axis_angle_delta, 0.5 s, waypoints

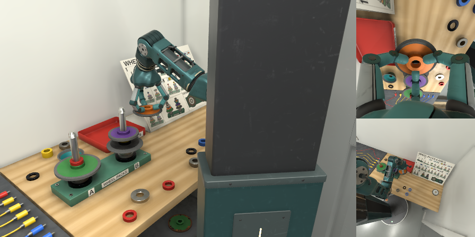R 315 235 149, 1 0 -100, -93 -36 0, 34, tips 0 -26 136, 22 13 136, -21 12 136. Base. Camera -628 198 541, 91 -6 -41, -7 -100 -1

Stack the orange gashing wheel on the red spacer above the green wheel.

position: -5.5 7.4 8.0; rotation: -0.52 0.85 -0.08 0.3; gripper: 1.9; thumb: 0.0 1.1 -0.6; index: -1.6 -0.9 -1.0; middle: 1.6 -0.9 -1.1
base: 0.0 0.0 0.0
